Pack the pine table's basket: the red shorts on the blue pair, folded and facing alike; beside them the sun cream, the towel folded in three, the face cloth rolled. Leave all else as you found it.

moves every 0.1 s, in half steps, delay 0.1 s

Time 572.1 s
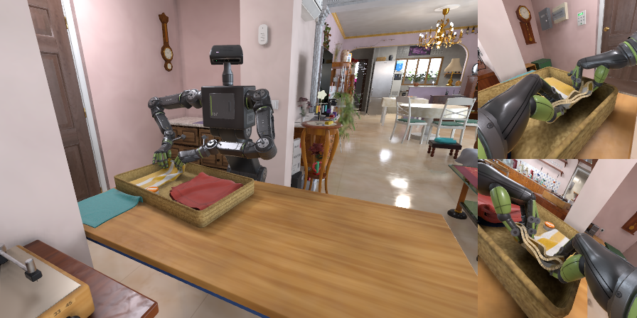C518 R400611565513590458478461411004t518531625i522550626m505550626r488547622l472604602e365534660 L420606556444577529578539548004t516467625i522448626m504449625r488453622l472451609e535574518

hold
hold
Rt499517495i498492497m500497498r500502500l500497502 L502498500500500502500t501480493i498511496m501503498r499498500l499498500
Rt498508497i499503499m500506499r499510501l499486506 L502498500t500491496i499500499m500495499r500493500l499493501
Rt498497499i500513501m500512499r499519500l500476506 Lt499504498i499488499m500486500r500484500l498481501
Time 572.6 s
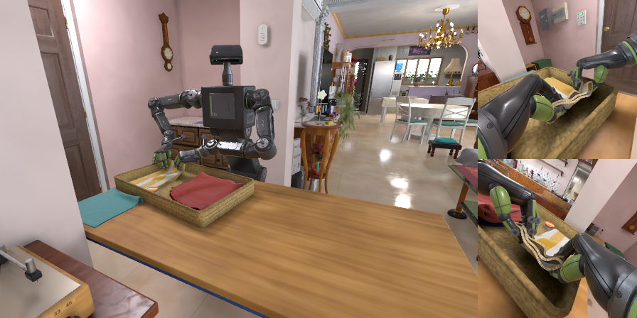C518 R400611565513590458478461411004t518531625i521550626m504550626r488547622l472603603e365534660 L420606556443577529578539548004t516467625i522447626m504449625r488453622l472451609e535574519

Rt498493500i500517500m500515500r500516500l501474504 Lt499509499i499484499m500483500r500483500l500482500
Rt498490501i500516499m500514500r501509499l501482501 Lt499510500i499484499m500485500r500488500l501488500
Rt499494501i500510499r501507500 Li499491499m500493500r500491500l501493499
Ri500503500m500504500r500505500 Lt500502500i500498500l501496499
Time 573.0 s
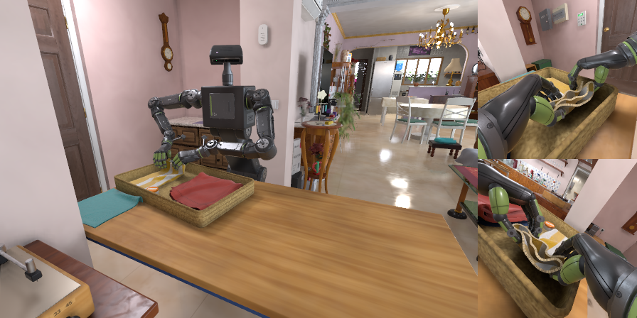C518 R400611565513590458478461411025t516526624i521566626m504565625r487565622l472575609e365534660 L420606556443577529578540548027t515474624i521432626m504432625r487436622l471432610e535574519

R504496502 L504498502m500501500
R508490508498498502500t500501500i500499500 L506492506498500502500
R512482514496498502500 L510486510498500504500
R514478518494500502500 L512482512498500506500
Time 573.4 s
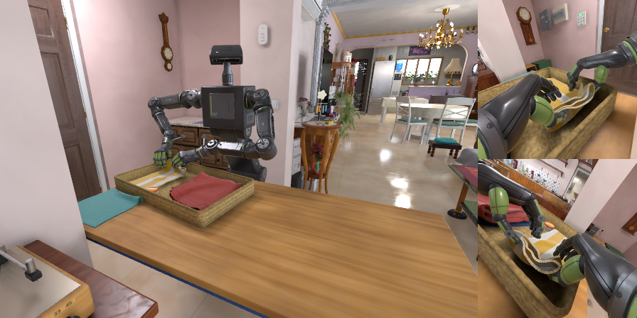C518 R400610566513589457479460411031t515523625i521570626m504570625r487570622l472572609e365533661 L420605557443577529578540548031t515476624i521430625m504430625r487431622l472428609e535575519

R514478518494500502500 L512482512496500506500
R514478516494500502500 L510482512496500506500
R514478516494500500500 L510482512
R514478518494500500500 L510484512498500504500
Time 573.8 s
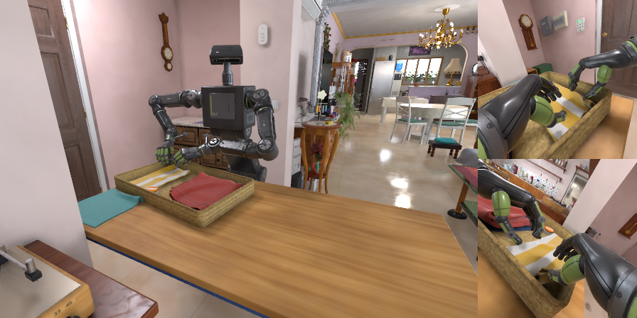C518 R403606569512588453480456412030t515524625i521569625m504570625r487570622l472572609e366530663 L422602559440575527576545547031t515476624i521430625m504431625r487431622l472428609e537576520

R514480516 L510486512496500506500e504502502
R508486510498500502500 L508490508e502500500
hold
hold
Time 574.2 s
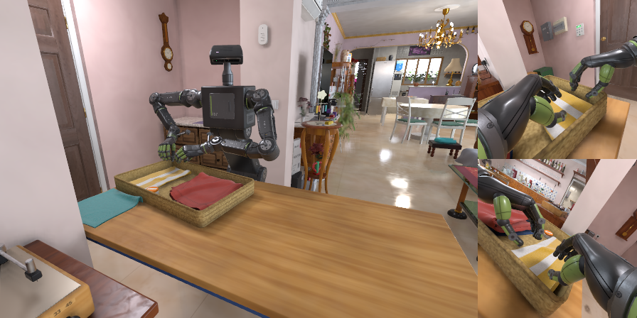C518 R405602572511586451480453414030t515524625i521569625m504570625r487570622l472572609e367527665 L424599561437574525575548546031t515476624i521430625m504431625r487431622l472428609e538576521

hold
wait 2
R502500498
hold
hold
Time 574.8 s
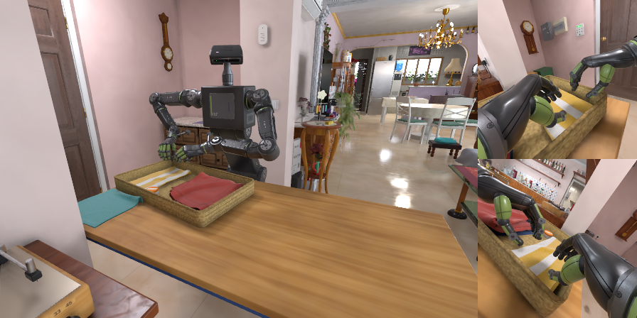C518 R405602572511586451480453414030t515524625i521569625m504570625r487570622l472572609e367527665 L424599561437574525575548546031t515476624i521430625m504431625r487431622l472428609e538576521

hold
R492482486508490498500t500495500i500505500m500505500r500505500l500505500 L504474486500502488500t500505500i500495500m500495500r500494500l500495500
R482466476518482496500 L506452474500502478500
R482464476518482496500l500504500 L506452474500502478500
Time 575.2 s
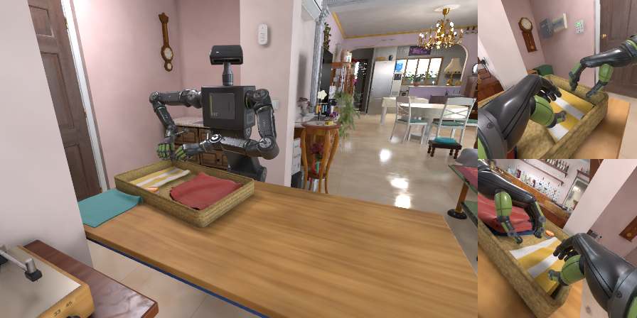C518 R403600570514588455484457411035t515522625i521572625m504572625r487572622l472575609e367525665 L424595559442577526578544545035t515478624i521428626m504428625r487428622l472426609e537574518

R488470482514486496500 L506466482500502482500
R490476484512488496500 L506470486500502484500
R492476486510490496500 L508472484498502486500e484442470
R492480488508488500500 L516478478498506490500
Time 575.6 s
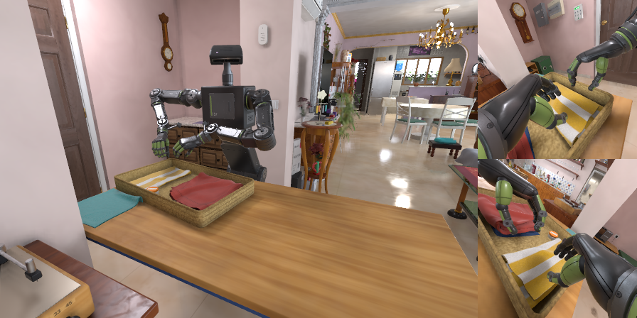C518 R400595567521592467493468406040t515520625i521574625m504574625r487575622l472577609e367520666 L426589555453584526583532544040t515481624i521425626m504426625r487425622l472424609e532560509

R492484490506486502500 L526484472496510492500
R492486492504488504500 L530486468496512494500
R490484492504488504500 L528488468496512494500
R486482492504486506500 L532488462494512492500
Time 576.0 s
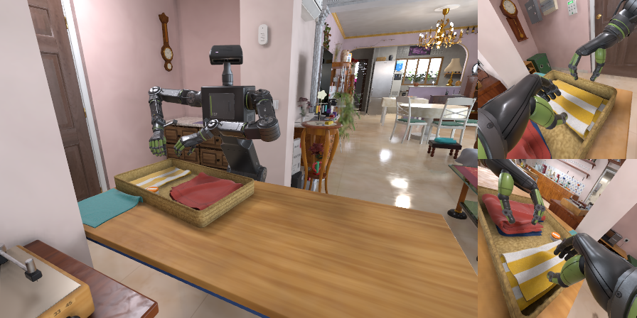C518 R398592565523594473502472404040t515520625i521574625m504575625r487575622l472577609e366517664 L431586549460588527588529537040t515481624i521425626m504426625r487425622l472423609e536549504

R486482488506482506500 L536486456492514490500
R488480484506480506500 L540484454494516490500
R486478482508478506500 L548482446494518488500e538396492
R482476484508476506500e506442444 L552480440492520488500e532376498
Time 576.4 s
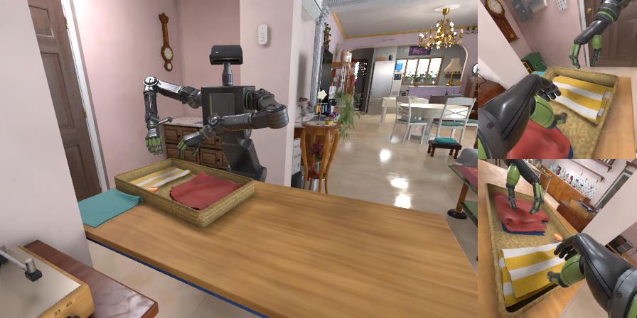C518 R394588563522596480516477404040t515519625i521574625m504575625r487575622l472577609e365502652 L439584539470592526594523526040t515481624i521425626m504426625r487425622l472423609e544534501

R486478488506478506500e520426420 L544480448492518490500e520388506
R484482492508480506500e526424414 L534484462494514490500
R486484488506484506500e524448432 L532486466494512492500
R488486492504486504500 L532488464494512492500e498426516
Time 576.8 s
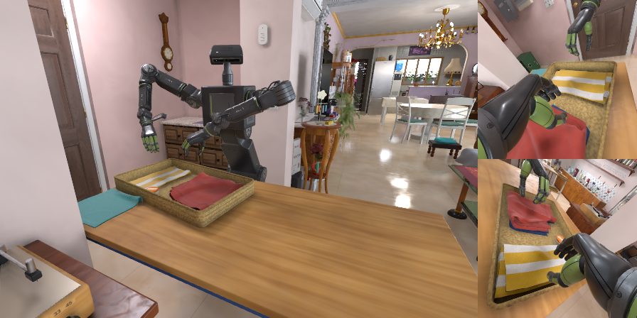C518 R391584560520597489532483407040t515519625i521574625m504575625r487575622l472577609e368485635 L448581528480595524598517513040t515481624i521425626m504426625r487425622l472423609e549511502

R488484494504486504500 L530486464494512492500e516474510
R490484492506486504500 L530486466494512492500e540528502
R490486490506484504500 L536488468496514492500
R490488494504482506500e510488474 L546492458494518492500
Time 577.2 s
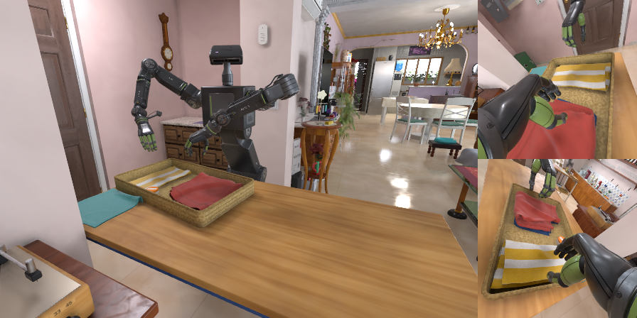C518 R388582558518598495542488410040t515519625i521574625m504575625r487575622l472577609e373478625 L454578520487597521599512504040t515481624i521425626m504426625r487425622l472423609e553505504

R490492500502482508500e500498494 L556498450492524496500
R490494504500482508500e498504500 L562500448490528498500
R490494504498480508500e496506500 L564500446490530498500
R490494504498480508500e496506500 L562500444490528498500
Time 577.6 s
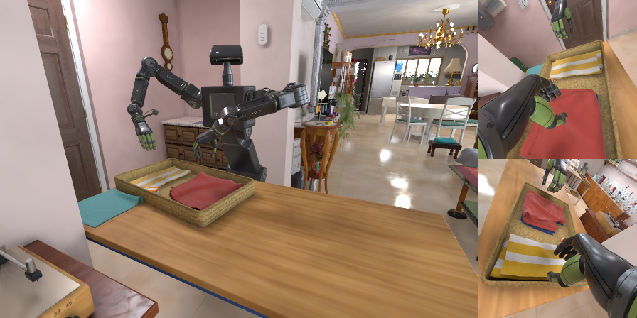C518 R385581558513599499555491417040t515519625i521574625m504575625r487575622l472577609e374476622 L466578508493598517599509486040t515481624i521425626m504426625r487425622l472423609e564514506

R490494504500480508500e494506500 L562502444490528498500
R492496504500480508500e494508502 L562502444490528498500
R490496504500480508500e494508502 L562500444488528498500
R490496504500480506500e494510502 L562502446488528498500
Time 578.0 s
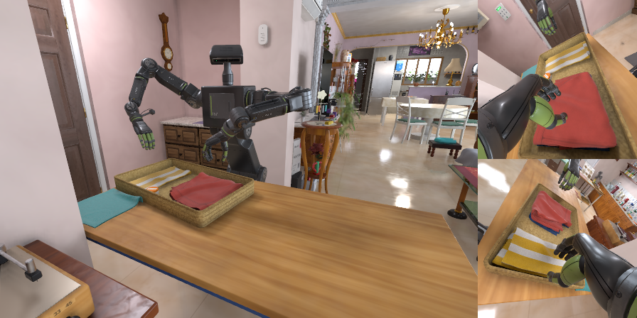C518 R383580559507600500568495427040t515519625i521574625m504575625r487575622l472577609e373478623 L479578495497599510594506465040t515481624i521425626m504426625r487425622l472423609e569518508

R490494504498482508500e494510504 L562502444490528498500
R490494504498482508500e494510504 L562500444490528498500
R490494504500480508500e496506498 L562500446490528498500
R492496504500486506500 L544500462492520498500
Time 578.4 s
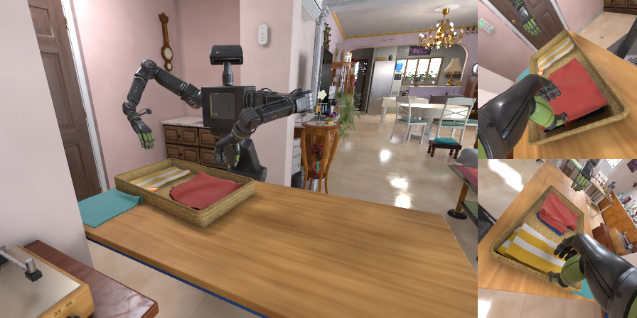C518 R380579559502600499578498437040t515519625i521574625m504575625r487575622l472577609e372479624 L493579482499600503584502446040t515481624i521425626m504426625r487425622l472423609e571520508

R498498502500494502500
R500498502 L502498500
hold
hold
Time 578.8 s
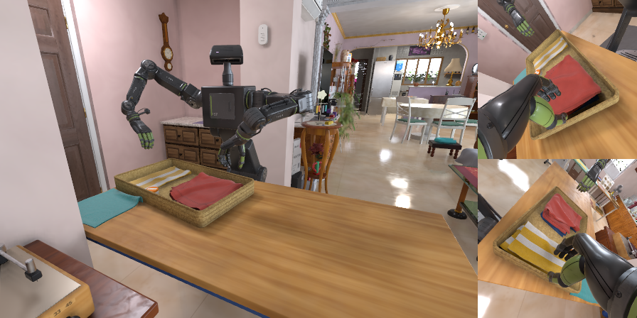C518 R379579559500600500581500441040t515519625i521574625m504575625r487575622l472577609e371480624 L497579478500600500581500441040t515481624i521425626m504426625r487425622l472423609e570520508

hold
hold
R500498502 L498500502
R500498504
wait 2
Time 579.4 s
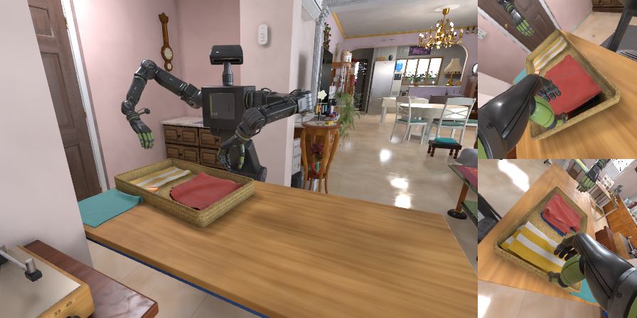C518 R379579560500600500581500441040t515519625i521574625m504575625r487575622l472577609e371480624 L496579478500600500581500441040t515481624i521425626m504426625r487425622l472423609e570520508

R500524502t500502500i500498500m500498500r500498500l500498500 L504522502t500498500i500503500m500502500r500503500l500503500
R500550502 L506546500t500497500i500502500m500501500r500504500
R500560502 L506558498t500491499i500505499m500502500
R500560500 L506556498t500498500i500502500
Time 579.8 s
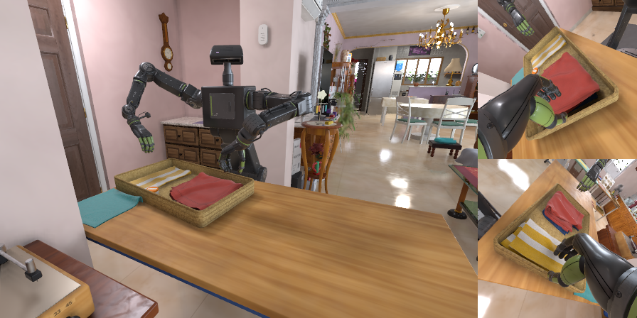C518 R379586560500600500581500441037t515521625i521573625m504573625r487573622l472575609e369483622 L497586478500600500581500441037t515479624i521428625m504427625r487428622l472426609e570522508

R500560502 L508556500t500492499i500505499m500503500
R500556504 L506552500t500500501i500501500m500501500e490516496
R500546504 L504542502t500502500i500499500m500501500
R500534502 L502532502t500505501
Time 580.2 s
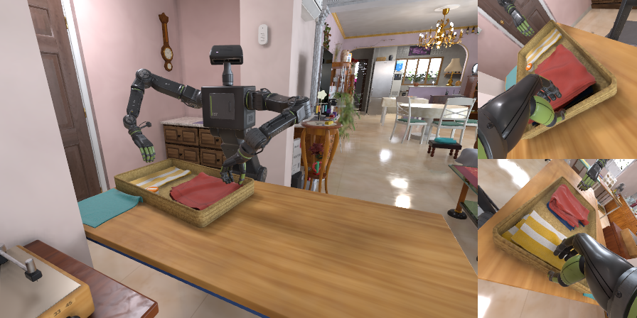C518 R379599560500600500581500441036t515521625i521572625m504573625r487573622l472575609e365492619 L498598477500600501581500441028t515473624i521431625m504429625r487429622l472426609e568527507

R500528500 L500530502t500503500
R502528502 L500528502
R502528502 L502528502
R500524502 L502526502
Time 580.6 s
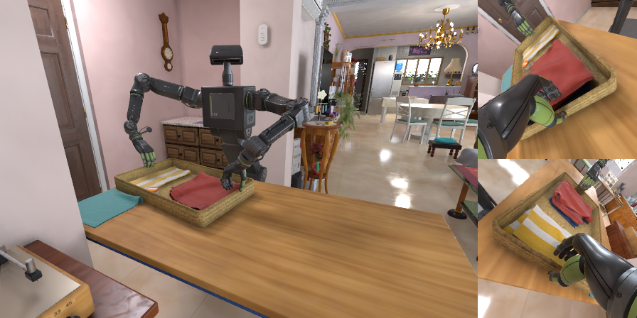C518 R379606560500600500581500441036t515521625i521572625m504573625r487573622l472575609e364498617 L498605477500600500581500441033t515477624i521429625m504429625r487429622l472426609e567530507

R500514502 L500516502
R502504502
hold
hold
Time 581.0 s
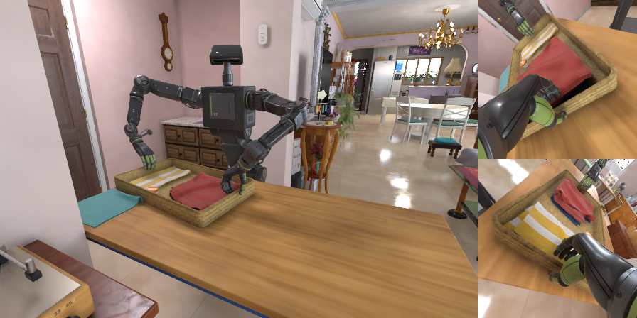C518 R378609560500600500580500441036t515521625i521572625m504573625r487573622l472575609e363501616 L498608477500600500581500441033t515477624i521429625m504429625r487429622l472426609e566532507

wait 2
Rt500506500i500495500m500495500r500494500l500495500 Lt500495500i500504500m500504500r500506500l500506500
hold
Rt500506500i500495500m500495500r500494500l500495500 Li500504500m500504500r500506500l500505500
Rt500505500i500495500m500495500r500494500l500495500 Lt500499500i500504500m500504500r500506500l500505500
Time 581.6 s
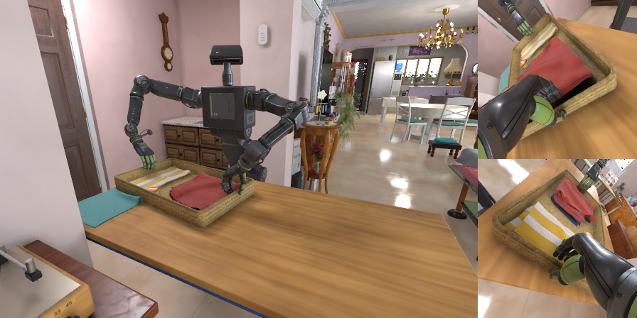C518 R378609560500600500580500441027t515526625i521568625m504568625r487568622l472571609e363501616 L498608477500600500581500441026t515474624i521433625m504433625r487434622l472431609e566532507

Rt500505500i500495500m500495500r500494500l500495500 Lt500501500i500504500m500504500r500506500l500505500
Rt500505500i500495500m500495500r500494500l500495500 Li500504500m500504500r500506500l500505500
Rt500505500i500495500m500495500r500494500l500495500 Lt500501500i500504500m500504500r500506500l500505500
Rt499505500i500495500m500495500r500494500l500495500 Li500504500m500504500r500506500l500505500
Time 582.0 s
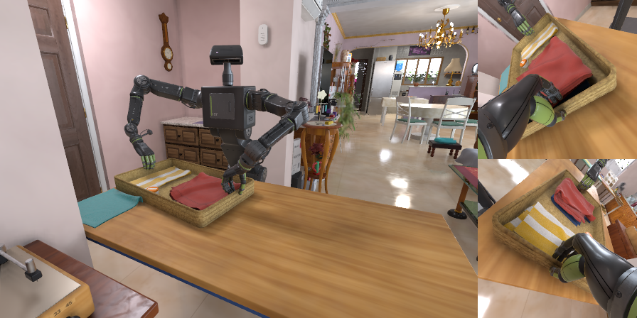C518 R379609560500600500580500441016t516532625i521562625m504563625r487561622l472565609e363501616 L498608477500600500581500441022t515474624i521437625m504437625r487441622l472437609e566532507

Rt499505500i500495500m500495500r500494500l500495500 Li500504500m500505500r500506499l500505500
Rt500506500i500495500m500495500r500494500l500494500 Li500504500m500505500r500506499l501505500
Rt500506500i500494500m500495500r500497499l500494500 Li500504500m500505500l501505500
Rt500501499i500494500m500494500r500499499l501494500 Li500505500m500505500r500502500l500505500
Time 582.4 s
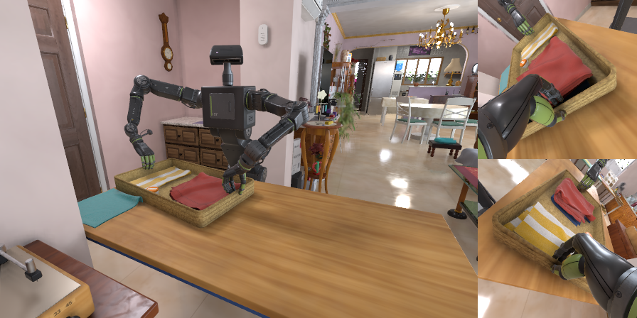C518 R379609560500600500580500441005t515536625i521557626m504557626r487555623l472558609e363501616 L498608477500600500581500441017t515475624i521442625m504443625r487448621l472443609e566532507

Rt500505498i500498499m500499499r501497499l501495500 Li500505500m500505500l500503500
Rt501512496i500496498m500498498 Li500505500m500505500
Rt502519494i499494497m500497498l500499500 Lt500494500i500501500m500501500
Rt502523492i499491497m500496498r500497499l500498499 Lt501488498i500503498m500501499
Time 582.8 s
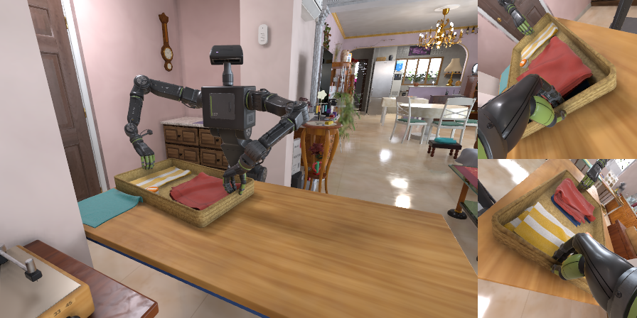C518 R379609560500600500581500441003t515537625i521555626m504555625r488555622l472554610e363501616 L498608477500600500581500441011t515475624i521448626m504449625r487449621l472447609e566532507

Rr500496498 Lt500492500i500502500m500501500
Rt502521492i499491496m500495497 Lt500493499i500503500m500502500r500504500l500504500
Rl501498499 Lt501487496i499505498m500503499
Lt502482494i499508496m500504498
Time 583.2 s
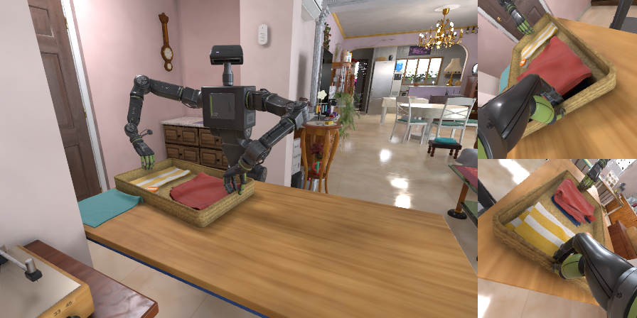C518 R379609560500600500581500441002t515538625i520555625m504555625r487555622l472554609e363501616 L499608477500600500581500441006t515470625i521450625m504450625r487451622l472449609e566532507

Rm501496498 Lr501503499
Lt502481495i500507498m501504499r501504498
hold
hold
Lt501481494m500504498
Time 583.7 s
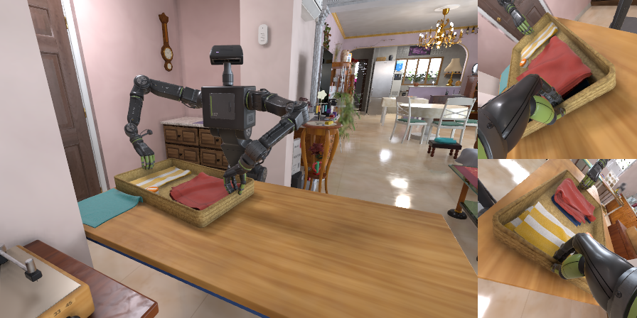C518 R379609560500600500581500441002t515538625i520555625m504555625r487555622l472554609e363501616 L499608477500600500581500441003t515469625i521452625m505452625r487452622l472451609e566532507

hold
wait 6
R498498504 L498498512
R496498506500500500500 L498498520498500502500
R496498506 L500498524498498502500
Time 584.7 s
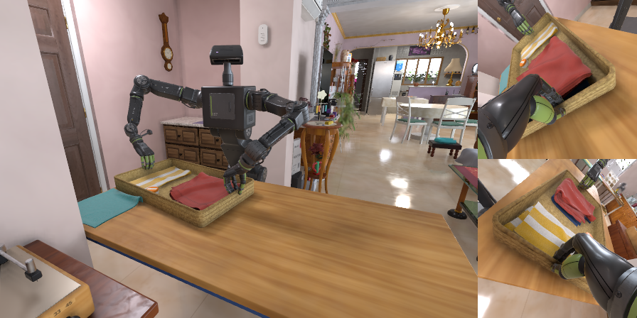C518 R378609560500600500581500441002t515538625i520555625m504555625r487555622l472554609e363501616 L499608478500600500581500441002t515470625i522453625m504452625r487452622l472451609e566532507

R498498506500498500500 L502498524
R498498506 L504498524502498500500
R498498508500498500500 L504498524502498500500
R498498508 L504498526502496500500
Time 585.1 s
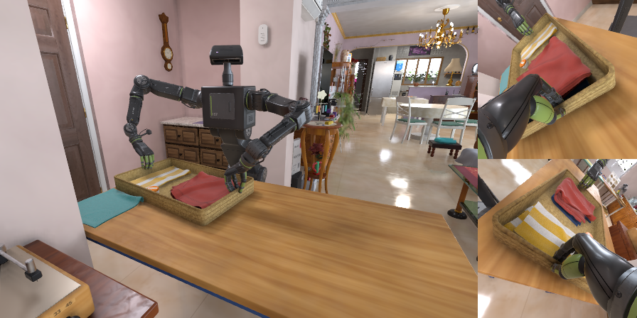C518 R377609561500600500582500443002t515538625i520554625m504555625r487555622l472554609e363501616 L499608481500600499582500442002t515470625i522453625m504452625r487452622l472451609e570531508

R498498508500498500500 L504498530500496500500e516490508
R498498508500496500500 L506498532500496500500
R498498508 L506498530500496500500t503481494
R498498508498498498500 L506498530502496500500
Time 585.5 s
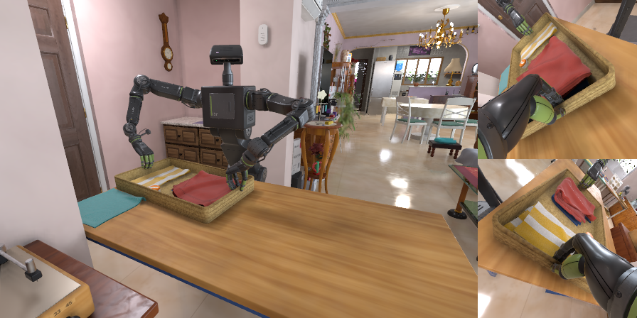C518 R376609562499600500584501445002t515538625i520554625m504555625r487554622l472554609e363501616 L501608486500600499583500445002t515470625i522453625m504452625r487452622l472451609e574530510

R498498510498496498500 L506498530502496500500
R498498510500496500500 L506498530500496500500
R498498508 L506498530500496500500
R498498508500498500500 L506498530502496500500
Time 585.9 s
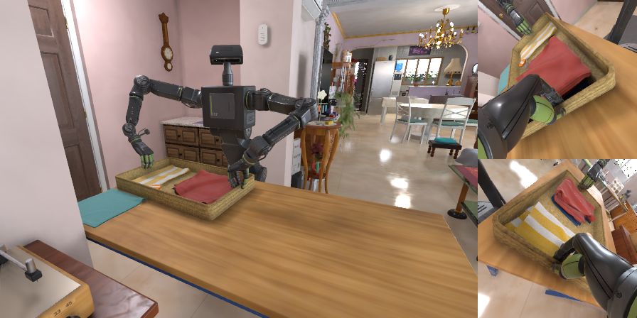C518 R376609564500600500585500448002t515538625i520554625m504555625r487555622l472554609e362501617 L502608491500600499585499447002t515470625i522453625m504452625r487452622l472451609e578529513

R498498508500496500500i500492497m500497499r501497499 L506498532502496502500
R498498508 L506498532500496500500
R498498508500498500500 L504498530500496500500
R498498508500498500500 L504498528502496500500
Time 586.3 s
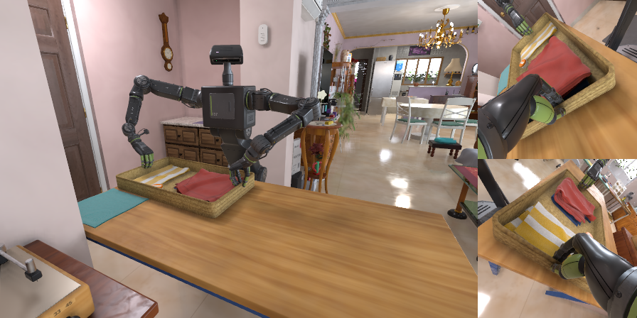C518 R375609565500600500587500450002t515538625i520555625m504555625r487555622l472554609e362501618 L503608497500600499586499450002t515470625i522453625m504452625r487452622l472451609e581529515

R500498506500498500500 L504498524502496500500
R500498506500498498500 L504500522
R498498506500498498500 L504500524500496500500
R498498506500498500500 L504498524
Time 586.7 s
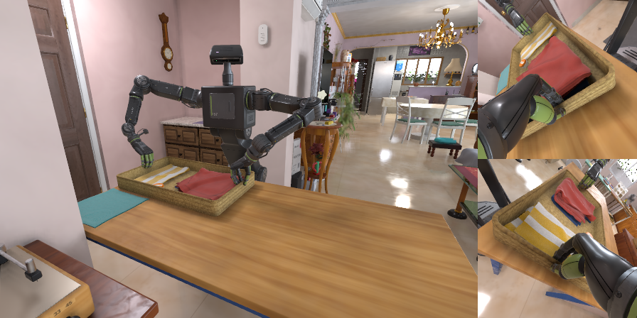C518 R374609566500600500588500452002t515538625i521555625m504555625r487555622l472554609e362501618 L504608500500600499588500452002t515470625i522453625m504452625r487452622l472451609e584529517

R500498506 L502498522
L502500514502498500500
hold
hold
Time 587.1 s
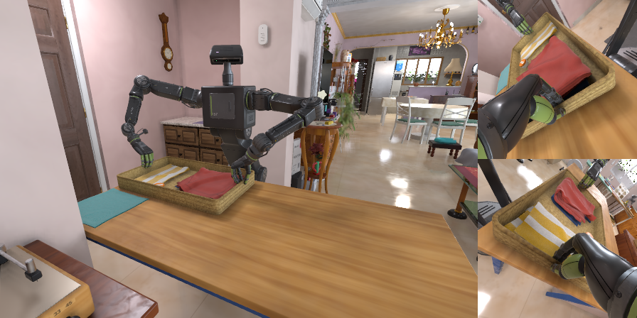C518 R374609567500600500588501453002t515538625i521555625m504555625r487555622l472554609e362501618 L505608503500600499588500453002t515470625i522453625m504452625r487452622l472451609e586528518

L500498502500500500500
hold
hold
hold
L500498502
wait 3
Rt503520493i500493498r500497499 Lt503482494r501502499
Rt501510497i500497499m500498499r500499500l500499500 Lt502491498i499503499m500502499r500501500
Rt500499500i500501500m500501500r500501500l500501500 Lt500501500i500499500m500499500r500499500
Rt500498500i500502500m500503500r500502500l500502500 Lt500502500i500498500m500497500r500498500l500497500
Rt500496500i500504500m500505500r500504500l501503500 Lt500504500i500498499m500495500r500496500l500495500
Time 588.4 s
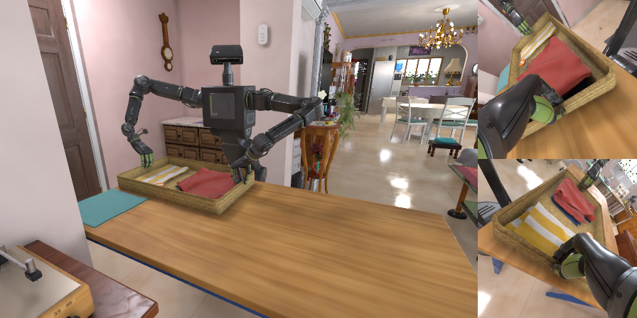C518 R374609567500600500588500453004t514537625i521555625m504556625r487555623l472554609e362501618 L505608503500600499588500453004t515471625i521452625m504452625r487452622l472451609e585529518

Rt500489499i500511500m500511500r500510499l500512500 Lt500509499i502481500m500486500r499482501l499484501
Rt501484499i500515500m500512500r500515500l500517500 Lt500515499i501476499m500482501r500478500l500478500
Rt501488499m500511500r500512499l500511500 Lt500508499i500479500m500487500l500482500
Rt500495500r500508500l500509500 L502498500t500499500i499489501m500489500
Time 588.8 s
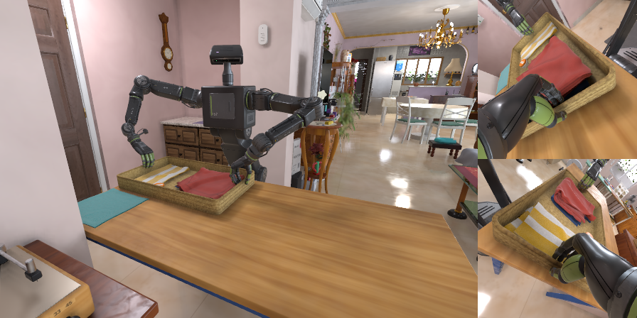C518 R374609567500600500588500453024t515527625i521565625m504566625r487565622l472566610e362501618 L505608503500600499588500453026t515480624i523439624m504439625r487437622l472437610e585529518

Li499497501l500496500
Rt500501500 Lr500499500
Lt500498500
hold
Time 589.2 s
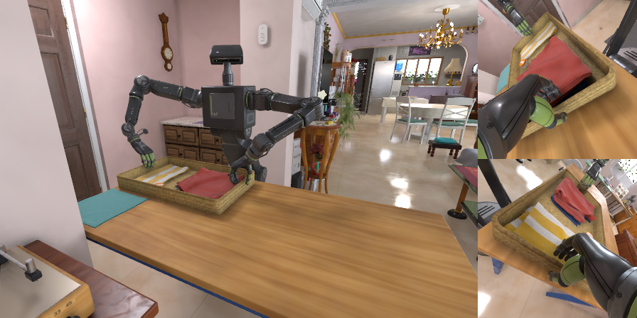C518 R374609567500600500588500453035t515522624i521572625m504572625r487573622l472574610e362501618 L505608503500600499588500453036t515479624i521428625m504428625r487428622l472426609e585529518

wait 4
R500486502 L502486502
R500466500 L502468504
R500454498 L502456504
R498452500 L502452500
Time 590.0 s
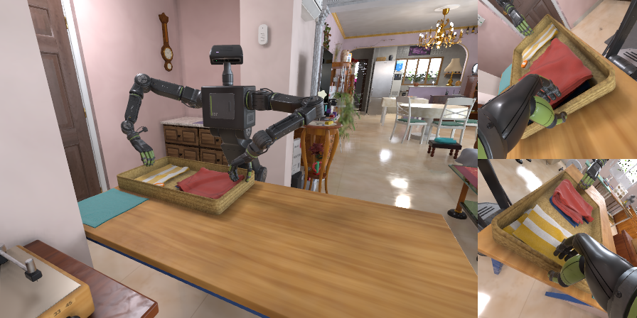C518 R374605566500600500588500453035t515522624i521572625m504572625r487573622l472574610e363499619 L505604503500600499588500453036t515479624i521428625m504428625r487428622l472426609e586528519

R498444488500502500500 L496444488502494500500
R496432470500508500500 L486432472502484500500
R494424458500514500500 L480426464500478500500
R494422456500516500500 L478422462500476500500
